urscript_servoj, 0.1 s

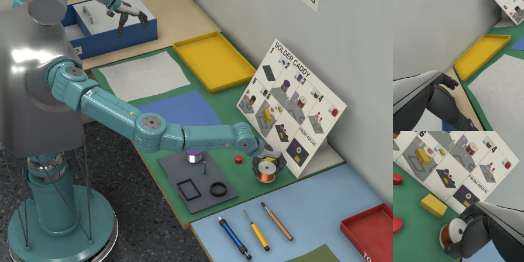R joints 78 64 -73 50 90 -44 -9, 598 -598 40, 0 0 -100, 99 -14 0, 51, tips 15 13 124, 21 79 126, 4 79 125. L joints 84 60 -69 132 53 -87 69, 479 224 149, 0 0 -100, -100 0 0, 96, tips 15 12 123, 21 -106 124, 4 -106 125. Torso joints 239. Base. Camera -249 -1717 1475, 34 66 -67, 88 -47 0
servoj([1.3562, 1.1189, -1.2768, 0.8801, 1.5765, -0.7658, -0.1620]) # right
rq_move(120) # right
set_thumb([0.015, 0.013, 0.124]) # right
set_index([0.021, 0.079, 0.126]) # right
set_middle([0.004, 0.079, 0.125]) # right
servoj([1.4660, 1.0476, -1.2111, 2.3111, 0.9248, -1.5141, 1.1956]) # left
rq_move(0) # left
set_thumb([0.015, 0.012, 0.123]) # left
set_index([0.021, -0.106, 0.124]) # left
set_middle([0.004, -0.106, 0.125]) # left
set_torso([0.239])
set_base([0.000, 0.000, 0.0000])

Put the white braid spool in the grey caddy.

servoj([1.3662, 1.2490, -1.2833, 1.1146, 1.5164, -0.7951, -0.0354]) # right
rq_move(159) # right
set_thumb([0.016, 0.033, 0.121]) # right
set_index([0.020, 0.064, 0.123]) # right
set_middle([0.005, 0.071, 0.124]) # right
servoj([1.4661, 1.0478, -1.2111, 2.3126, 0.9244, -1.5148, 1.1965]) # left
